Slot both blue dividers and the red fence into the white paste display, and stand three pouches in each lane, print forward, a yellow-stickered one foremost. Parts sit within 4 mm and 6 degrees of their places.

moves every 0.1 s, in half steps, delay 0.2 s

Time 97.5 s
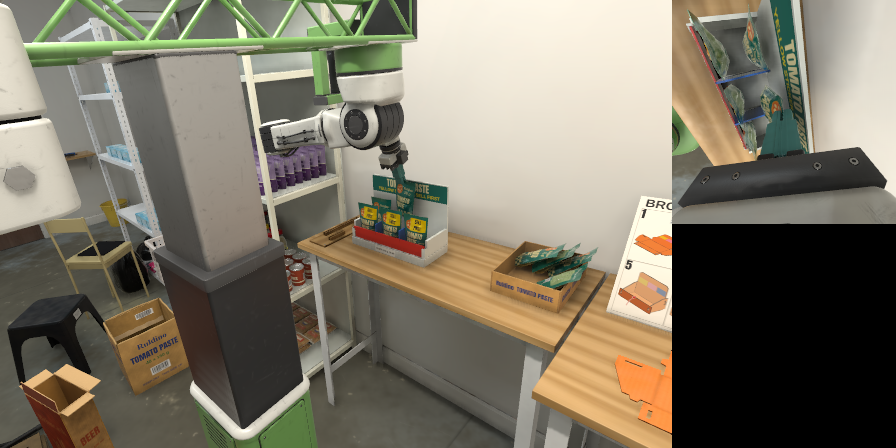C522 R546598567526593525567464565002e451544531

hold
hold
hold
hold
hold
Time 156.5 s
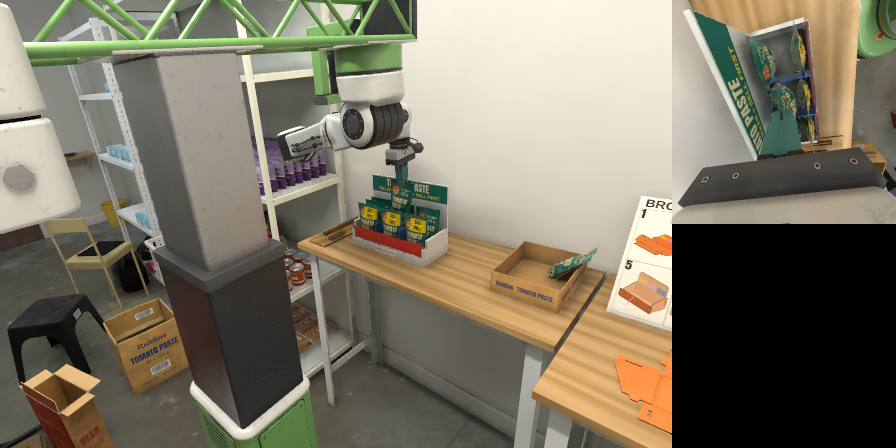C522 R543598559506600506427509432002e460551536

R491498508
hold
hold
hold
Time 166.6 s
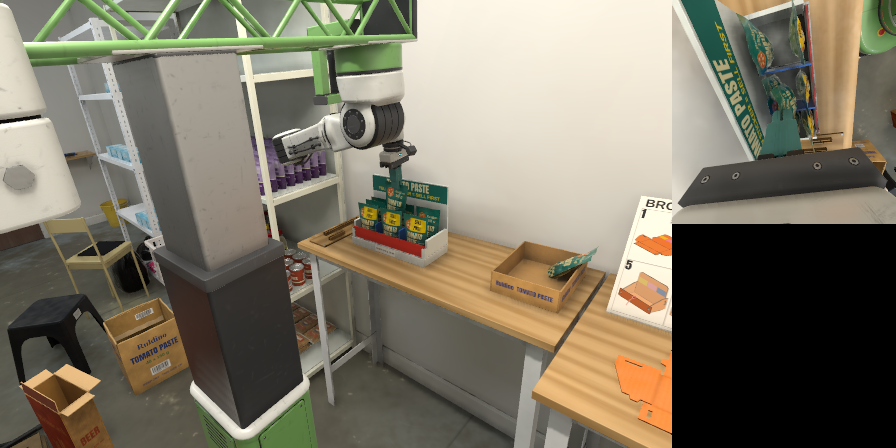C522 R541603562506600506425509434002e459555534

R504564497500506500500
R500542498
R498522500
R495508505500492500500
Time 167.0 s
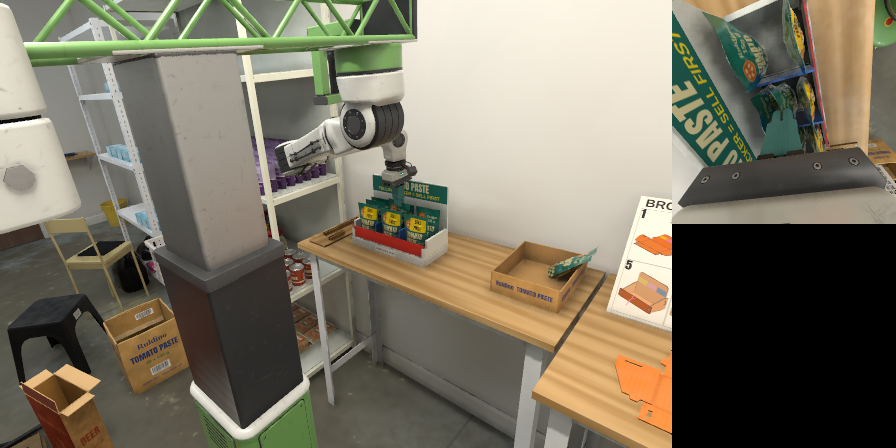C522 R542619560507600505421509439002e459562532

R489504510500486500500
R491500508500488500500
hold
hold
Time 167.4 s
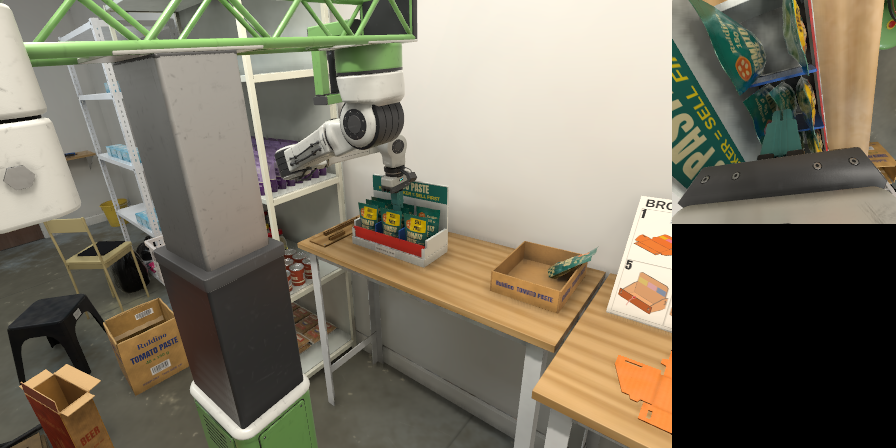C522 R541621562506600506425509434002e459564531

hold
hold
hold
hold
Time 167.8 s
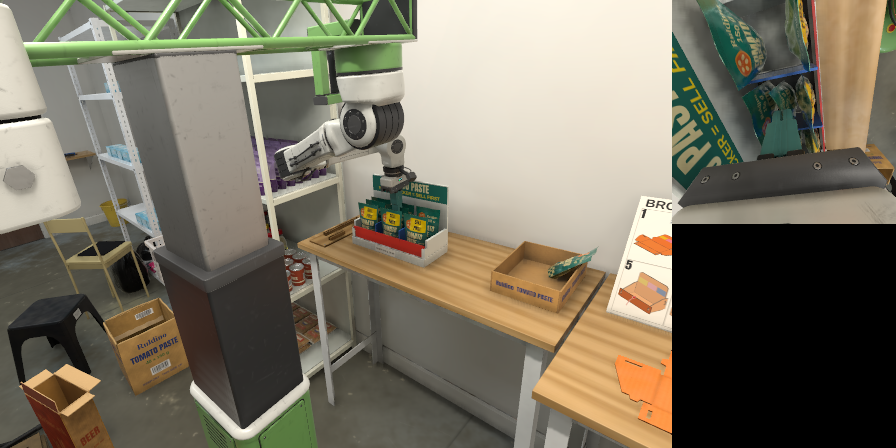C522 R541621562506600506426509433002e459564531

hold
hold
hold
hold
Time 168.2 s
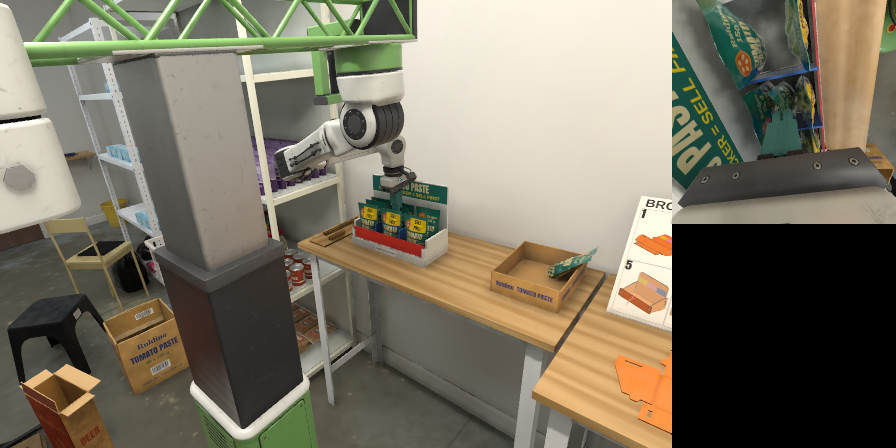C522 R541621562506600506426509433002e459564531

hold
hold
hold
hold
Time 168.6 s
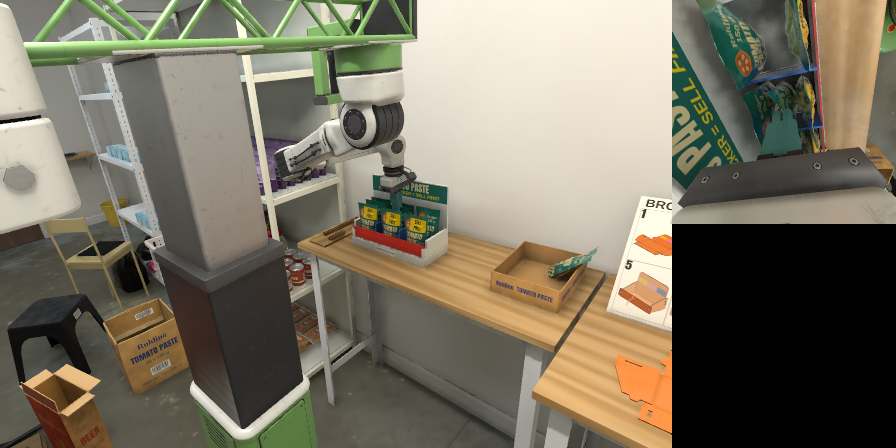C522 R541621562506600506426509433002e459564531

hold
hold
hold
hold
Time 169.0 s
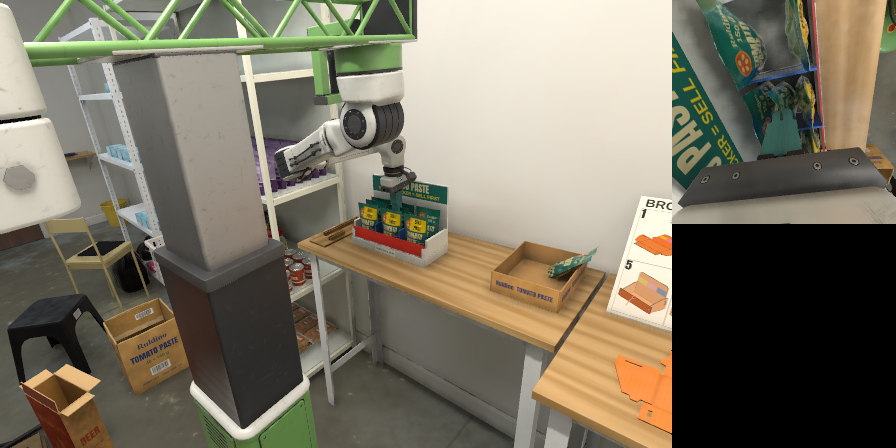C522 R541621562506600506426509433002e459564531

hold
hold
hold
hold
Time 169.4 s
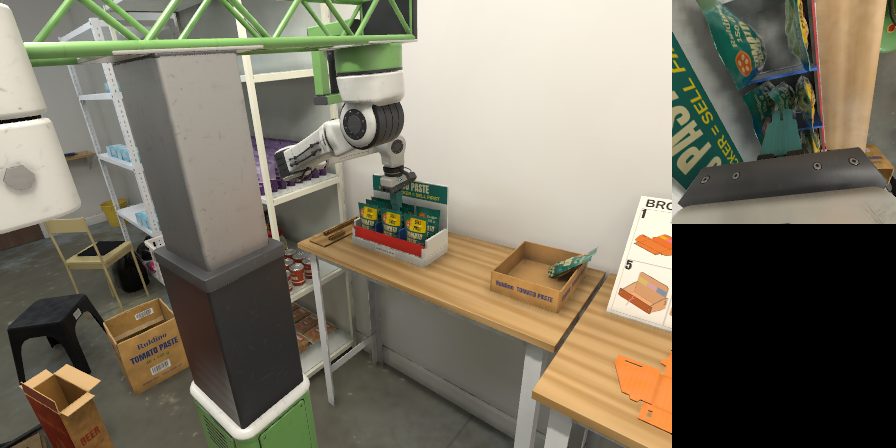C522 R541621562506600506426509433002e459564531

hold
hold
hold
hold
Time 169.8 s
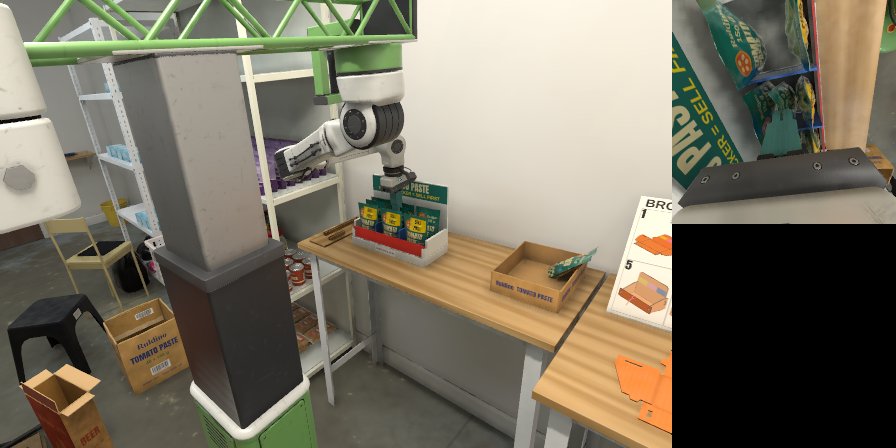C522 R541621562506600506426509433002e459564531

hold
hold
hold
hold
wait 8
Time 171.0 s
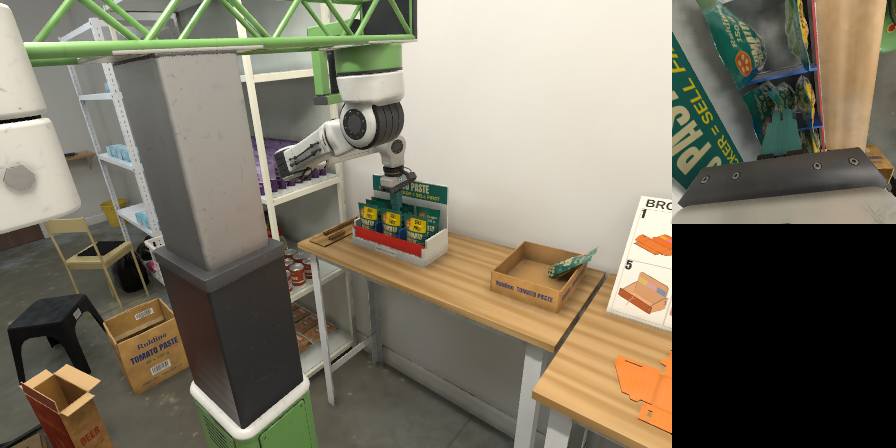C522 R541621562506600506426509433002e459564531

hold
hold
hold
hold
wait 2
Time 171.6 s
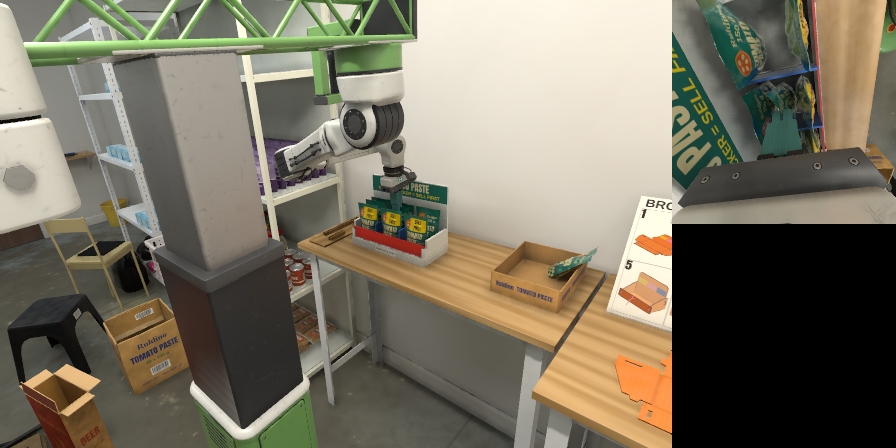C522 R541621562506600506426509433002e459564531

hold
hold
hold
hold
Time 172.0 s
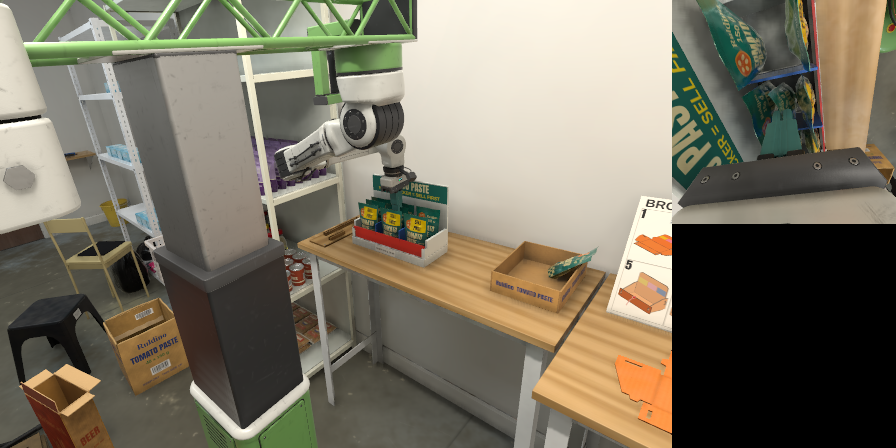C522 R541621562506600506426509433002e459564531

hold
hold
hold
hold
R502496498
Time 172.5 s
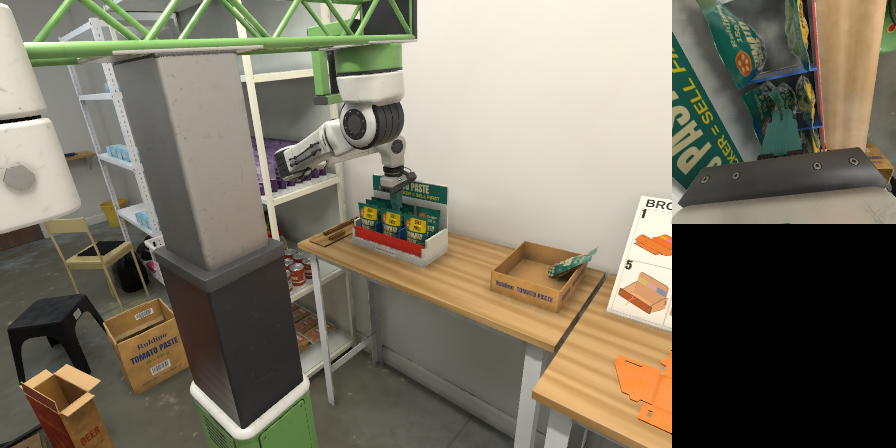C522 R541621562506600506426509433002e459564531

R505494495
R507496495
R505498495
R503502495
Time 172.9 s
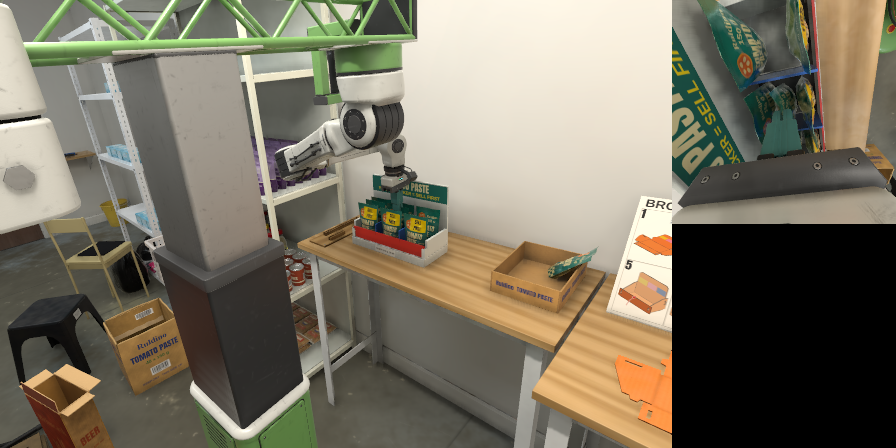C522 R542621561506600506426509433002e459564531

R502504498
R498504500
R496502503
R496500503
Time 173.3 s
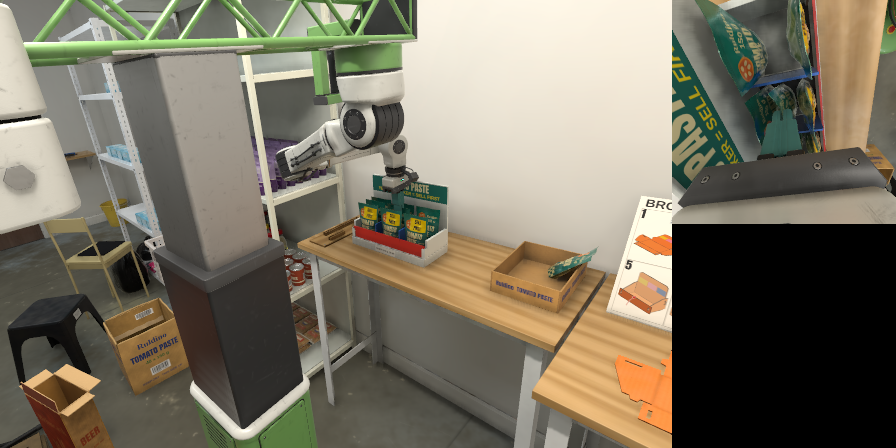C522 R542621561506600506426509433002e460564531

hold
hold
R500500500
hold
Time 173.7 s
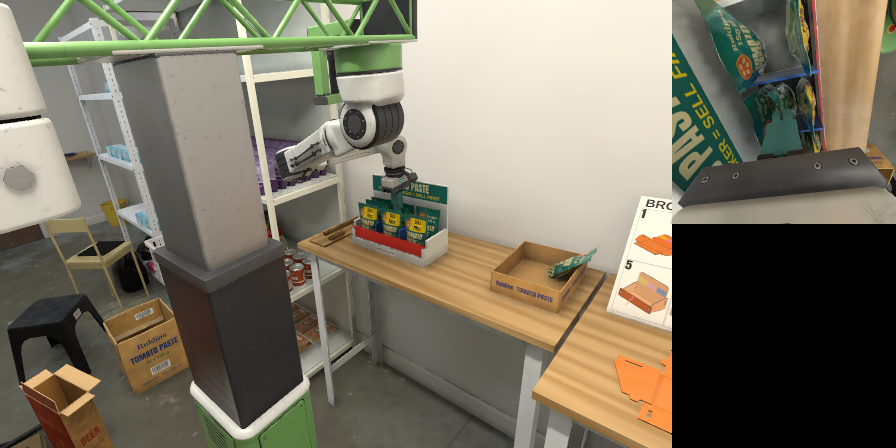C522 R541622561506600506426509433002e459564531

hold
hold
hold
hold
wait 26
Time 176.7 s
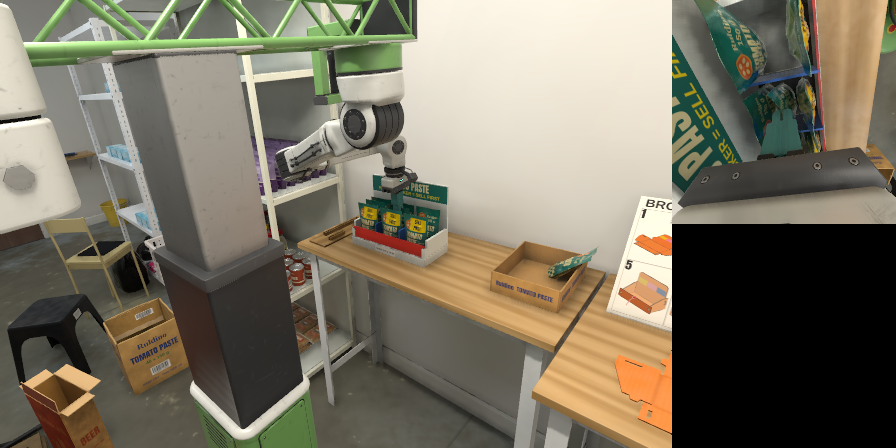C522 R541622561506600506426509433002e459564531

hold
hold
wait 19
R502496498
R502494498
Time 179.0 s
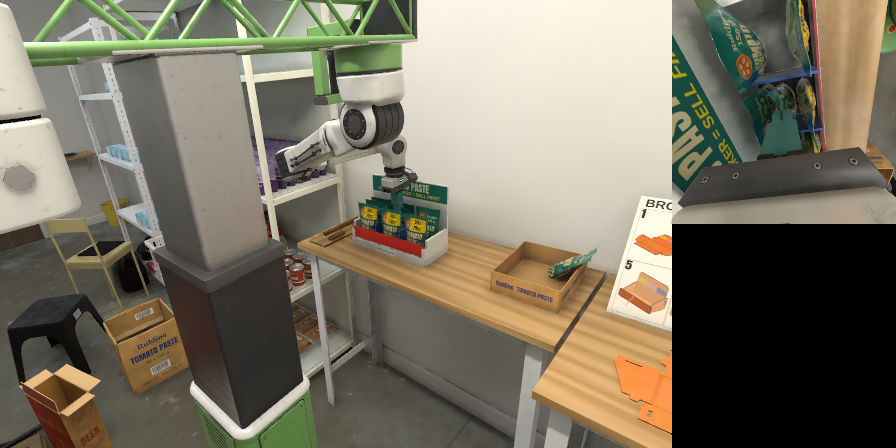C522 R541622561506600506426509433002e459564531

R501494496
R503498495
R501502496e500496502
R502506498
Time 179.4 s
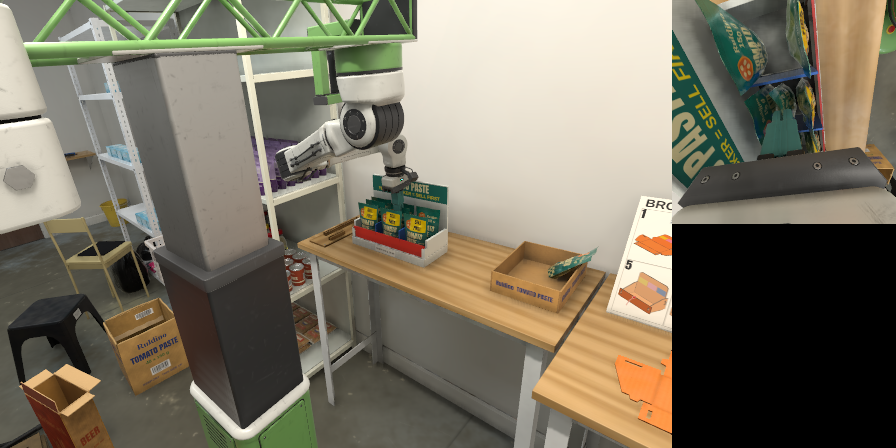C522 R542621560506600506426509433002e460564531

hold
hold
hold
hold
hold
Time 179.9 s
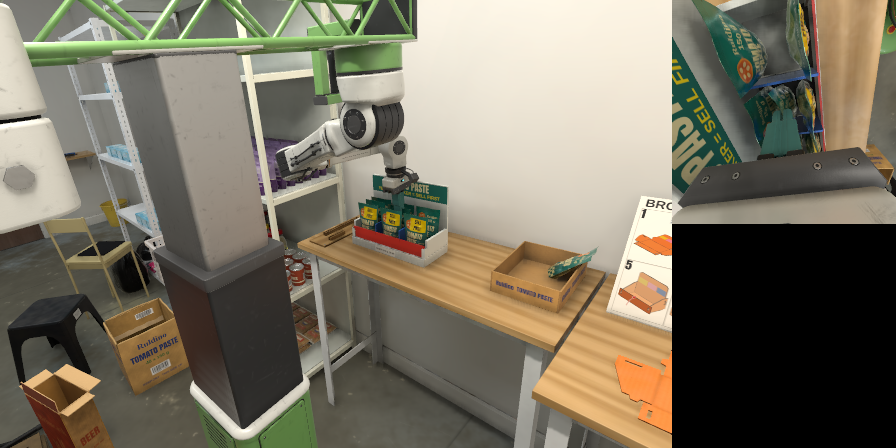C522 R542622560506600506426509433002e460564531

hold
hold
hold
hold
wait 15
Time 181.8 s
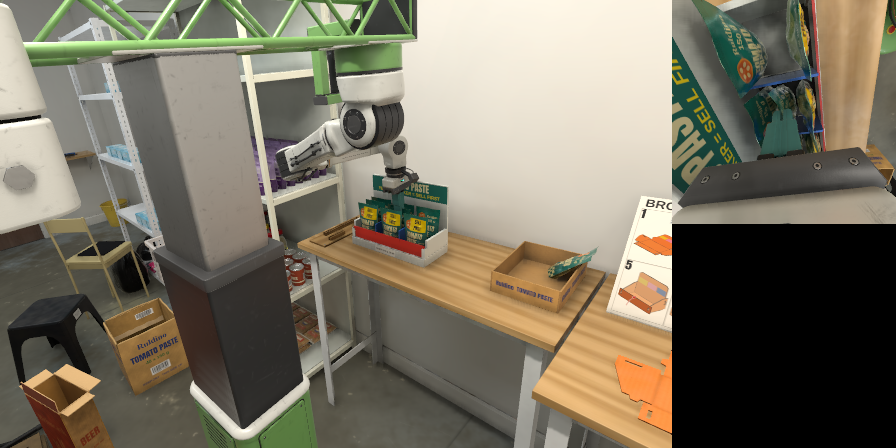C522 R542622560506600506426509433002e460564531

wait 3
R496500503500504500500
R493498507500506500500
R493498507500506500500
R493498507500506500500
hold
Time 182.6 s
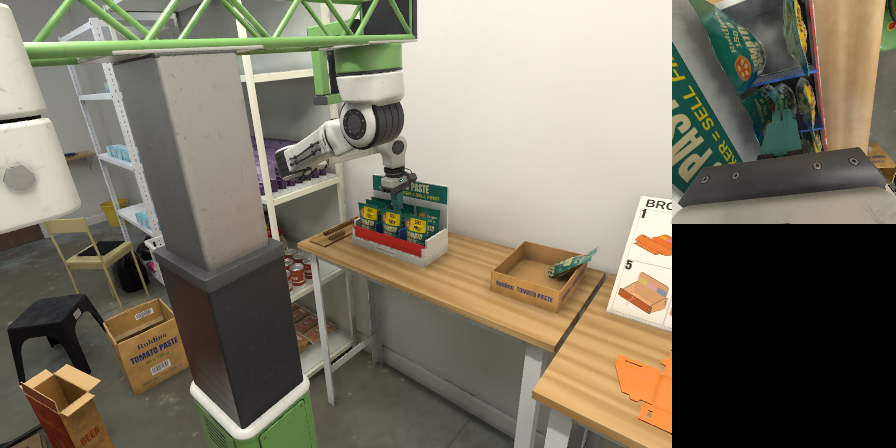C522 R541622561507600505424509436002e459563531

hold
hold
hold
hold
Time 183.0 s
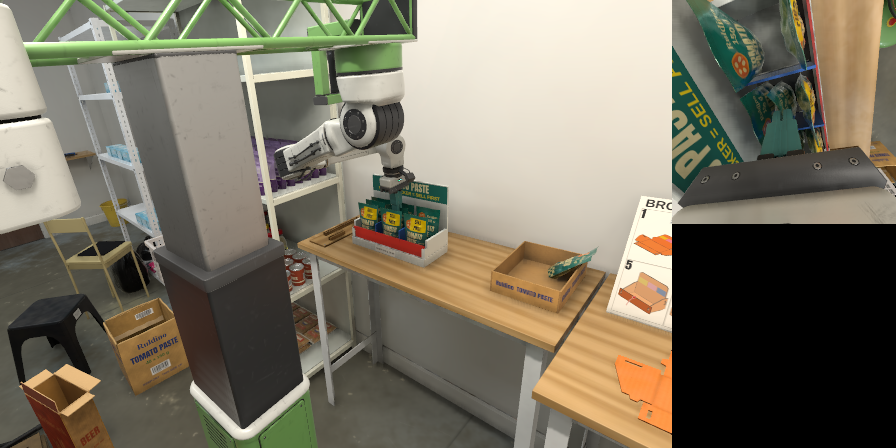C522 R540621562507600505423509437002e459563531

hold
hold
hold
hold
hold
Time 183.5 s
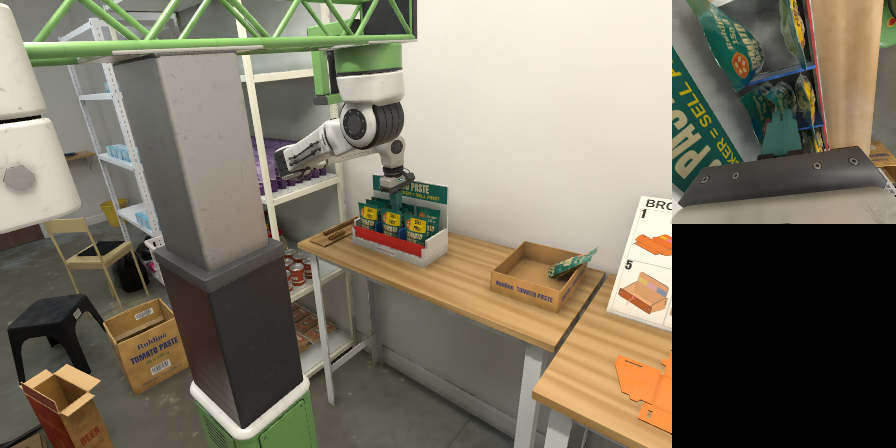C522 R540621562507600505423509437002e459563531

hold
hold
hold
hold
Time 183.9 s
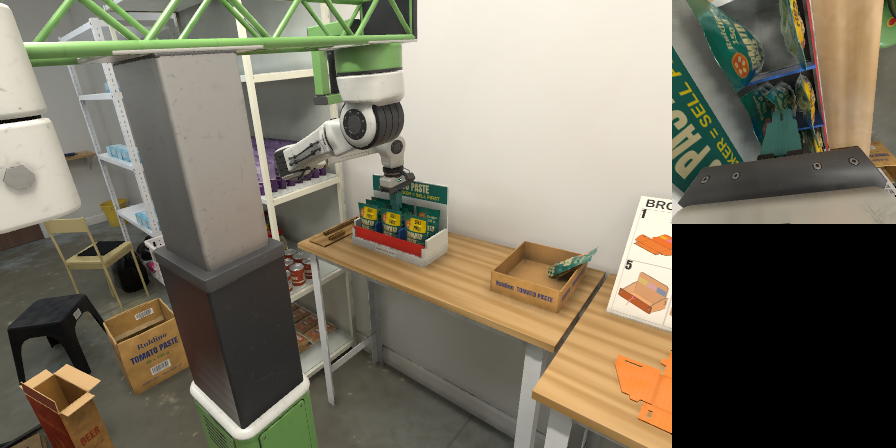C522 R540622562507600505423509437002e459563531

hold
hold
hold
hold
hold
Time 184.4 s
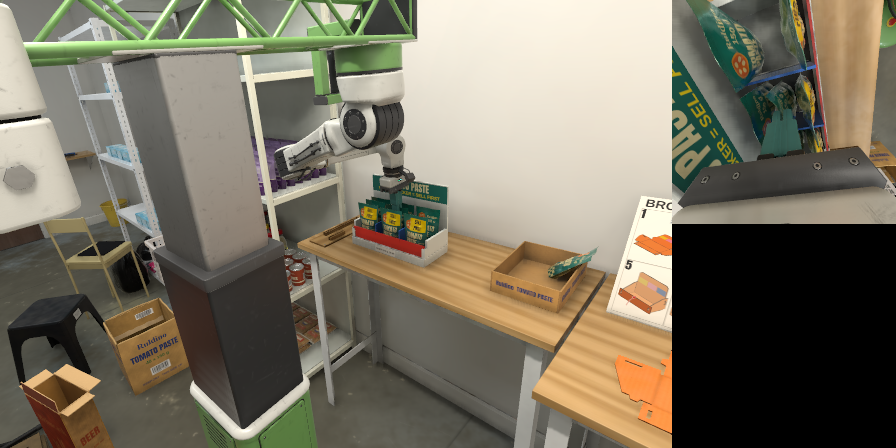C522 R540622562507600505423509437002e459563531

hold
hold
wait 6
R500494500
R502488498502502500500
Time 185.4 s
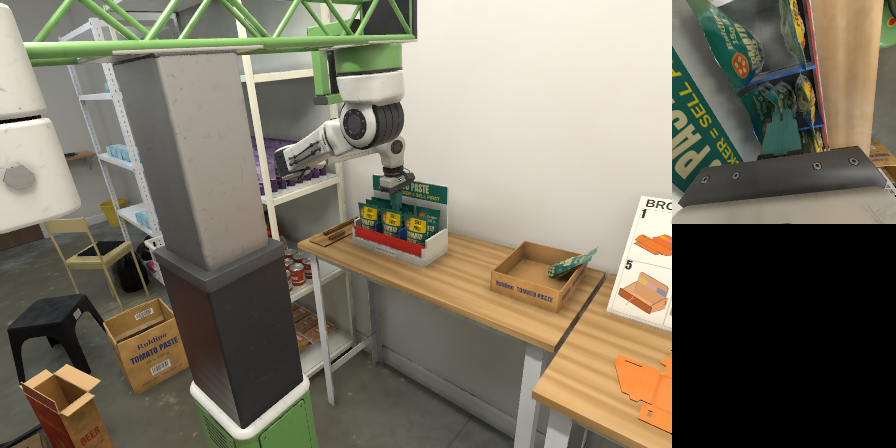C522 R540622562507600505423509437002e459563531

R503486495
R505490495500504500500
R507494495
R505498495500504500500
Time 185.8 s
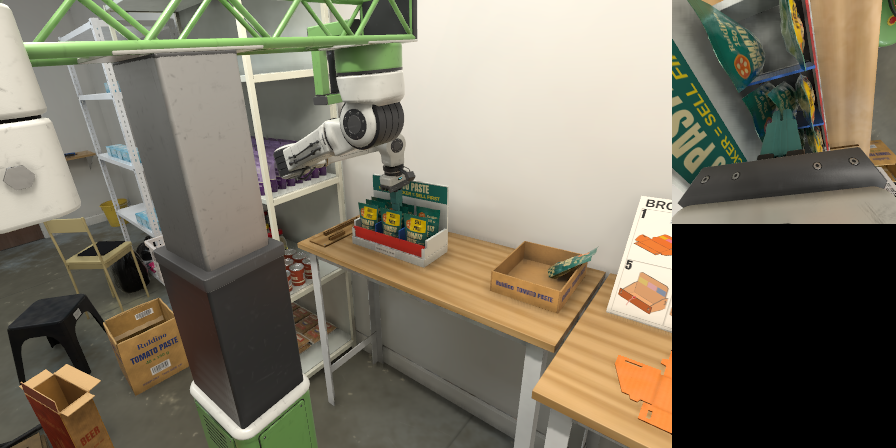C522 R541620561507600506422509438002e459562531

R503498495500504500500
hold
hold
hold
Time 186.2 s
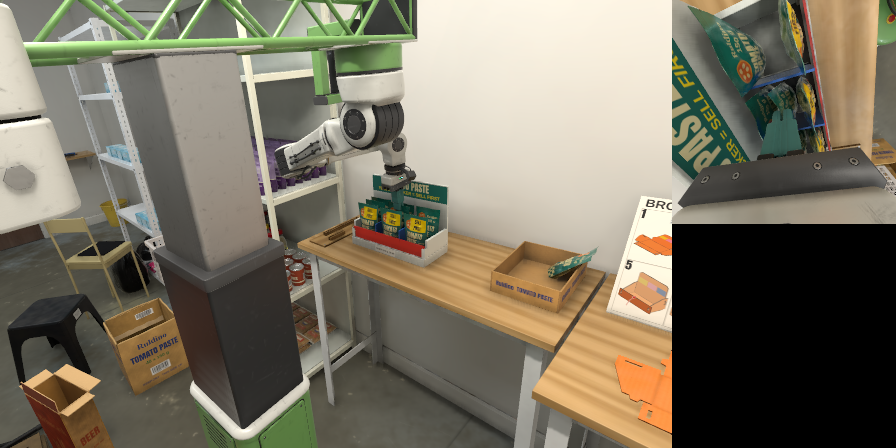C522 R542619560507600505420509440002e459562532

hold
hold
hold
hold
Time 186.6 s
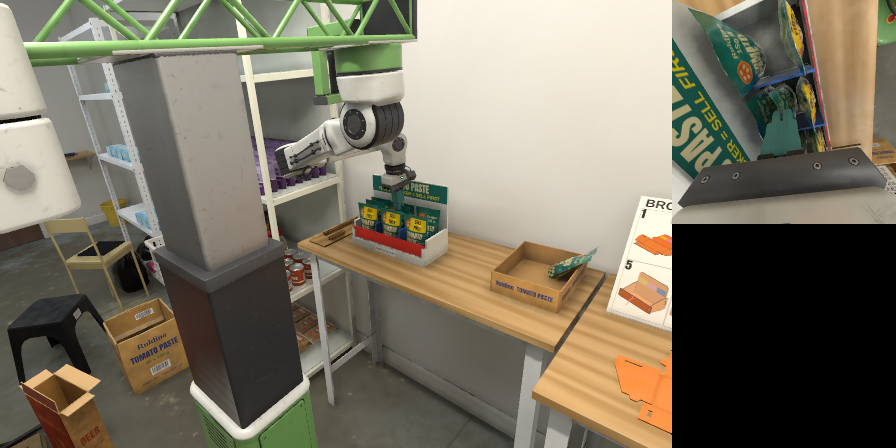C522 R542619560507600505420509440002e459562532

hold
hold
hold
hold
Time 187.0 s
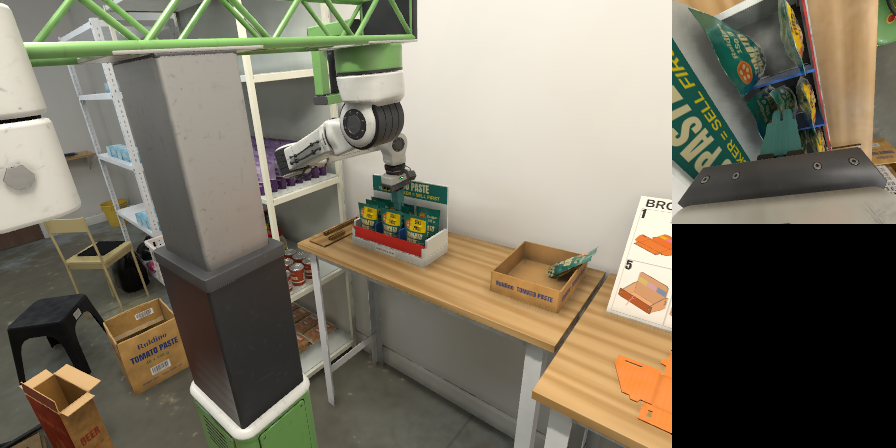C522 R542619560507600505420509440002e459562532

hold
hold
hold
hold
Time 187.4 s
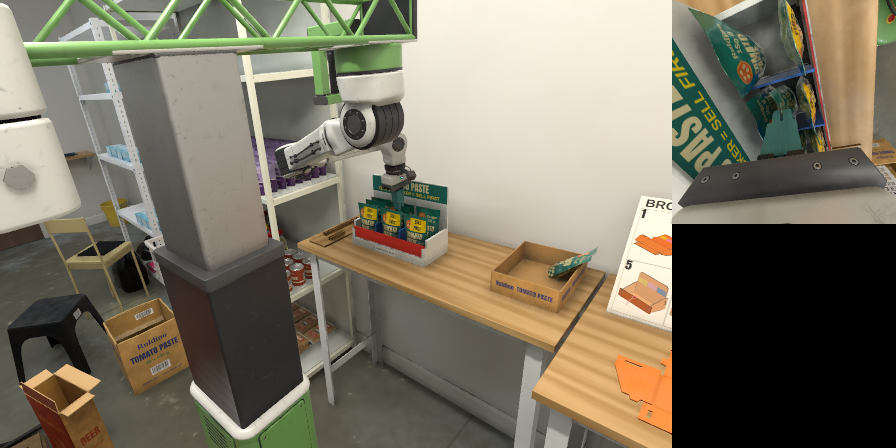C522 R542619560507600505420509440002e459562532

hold
hold
hold
hold
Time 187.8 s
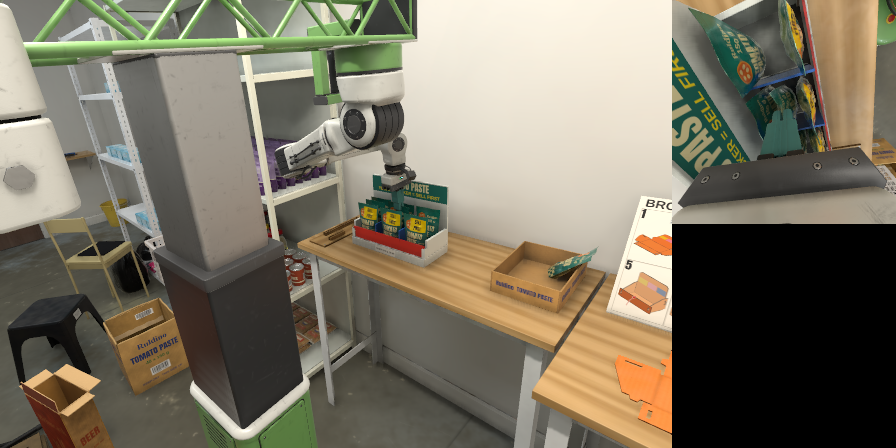C522 R542619560507600505420509440002e459562532

hold
hold
hold
hold
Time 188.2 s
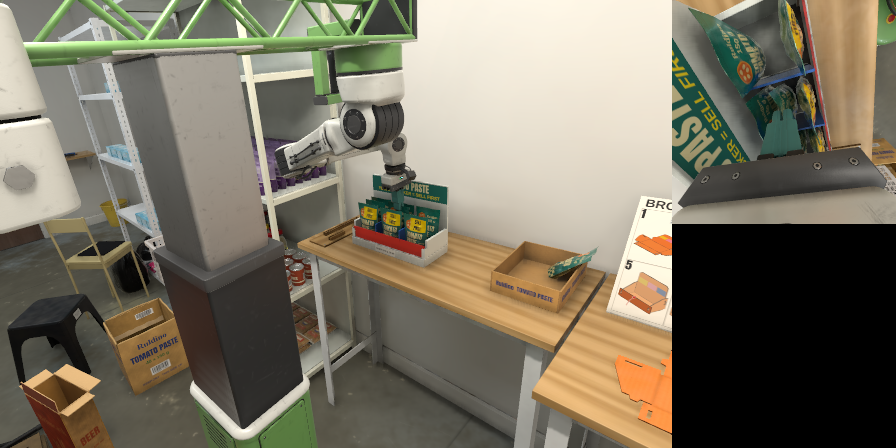C522 R542619560507600505420509440002e459562532

hold
hold
hold
hold
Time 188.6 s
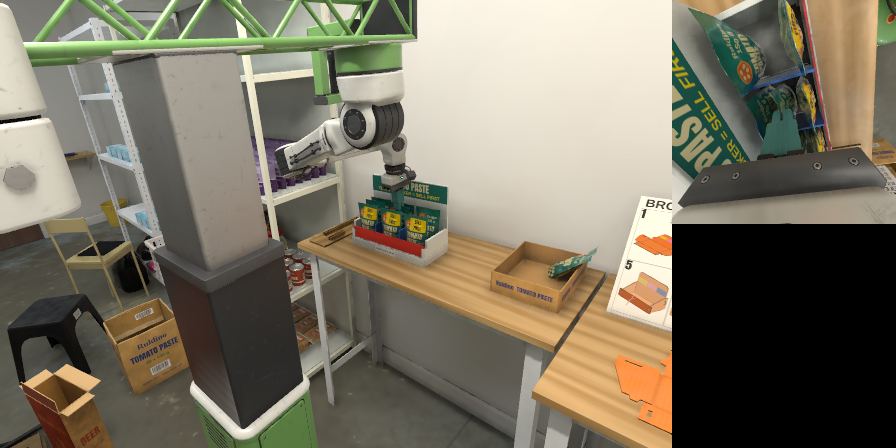C522 R542619560507600505420509440002e459562532

hold
hold
hold
hold
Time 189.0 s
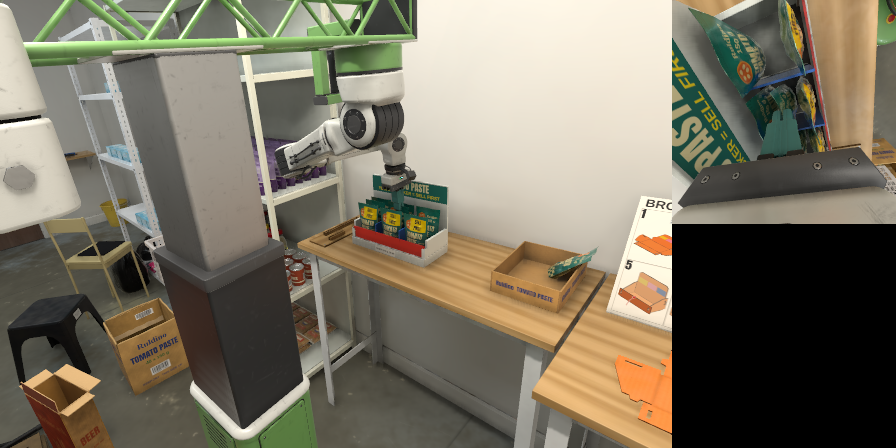C522 R542619560507600505420509440002e459562532

hold
hold
hold
hold
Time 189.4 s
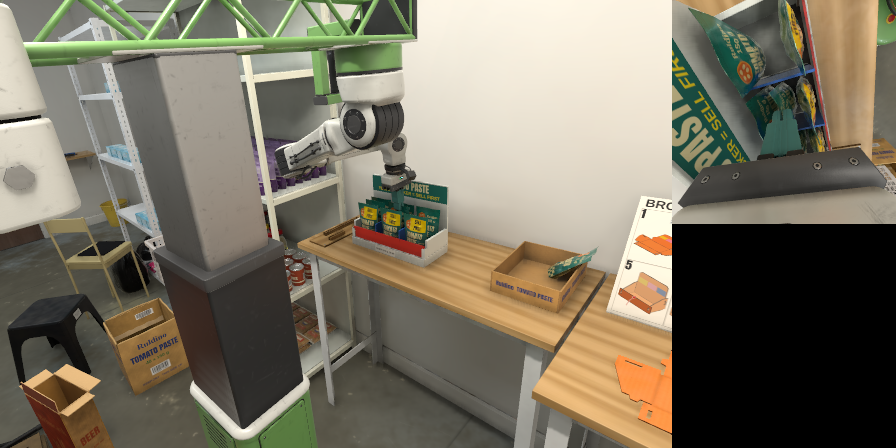C522 R542619560507600505420509440002e459562532

hold
hold
hold
hold
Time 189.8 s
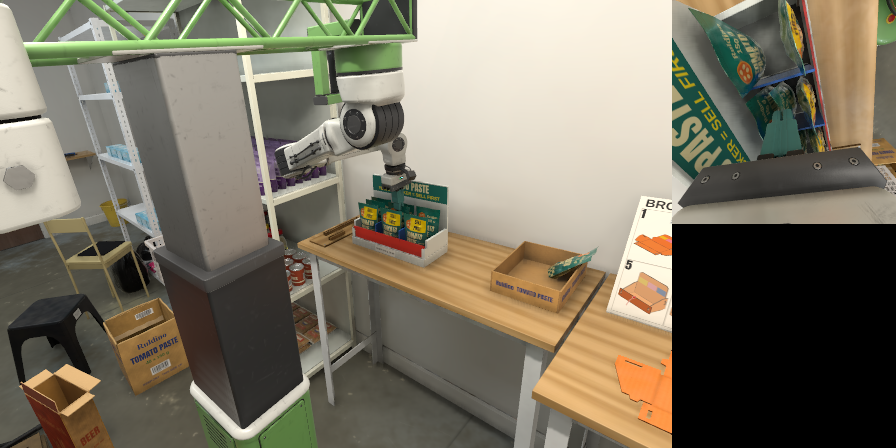C522 R542619560507600505420509440002e459562532

hold
hold
hold
hold
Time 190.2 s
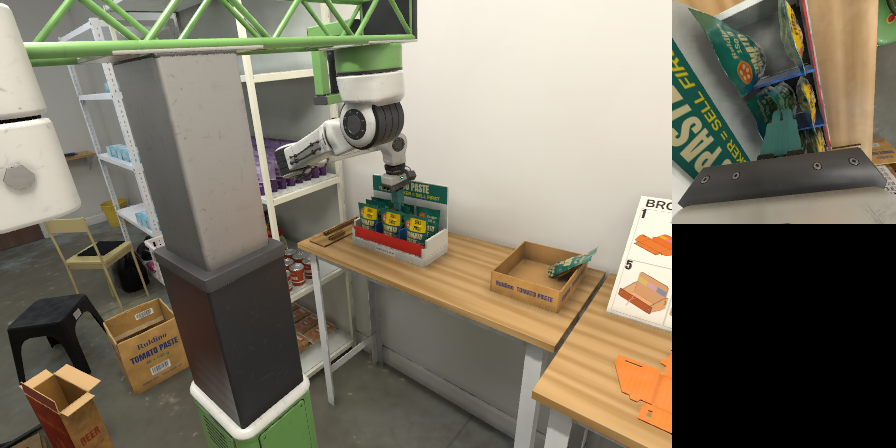C522 R542619560507600505420509440002e459562532

hold
hold
hold
hold
